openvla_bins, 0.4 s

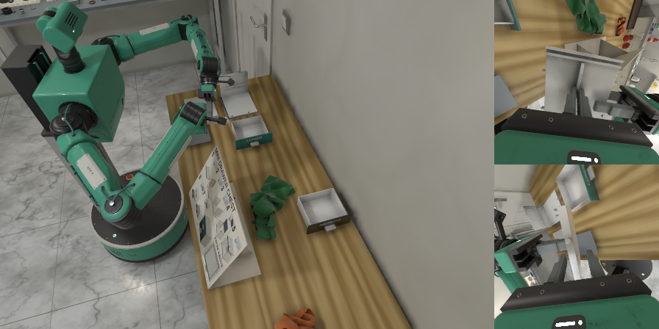R -170 -170 1290, 4 -3 100, 3 100 3, 40. L -152 -195 1338, 2 100 3, -3 3 -100, 4. Base. Camera 1148, -4 -63 -78

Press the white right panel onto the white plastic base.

129 126 127 128 126 129 0 128 128 128 128 128 128 0 128 128 128
